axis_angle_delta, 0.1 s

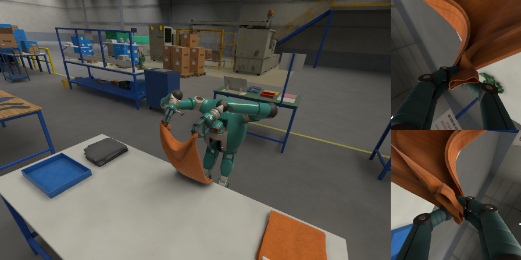R 675 -97 455, 84 23 -50, 35 49 80, 0, tips 0 -3 141, 12 6 145, -12 5 145. L 679 109 454, 84 -23 -50, -34 48 -80, 0, tips 0 8 145, 12 -2 145, -12 -3 148. Base. Camera 1418 522 909, -78 -44 -45, -51 86 5

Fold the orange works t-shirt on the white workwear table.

right position: 1.5 0.0 -1.5; rotation: 0.71 -0.71 0.00 0.7; thumb: 0.0 2.0 -1.2; index: 0.0 -1.9 -1.0; middle: 0.0 -1.8 -1.0
left position: 1.5 0.0 -1.5; rotation: -0.58 -0.58 0.58 0.9; thumb: 0.0 -3.0 -1.9; index: 0.0 2.1 -1.2; middle: 0.0 2.6 -1.5
base: 0.0 0.0 0.0
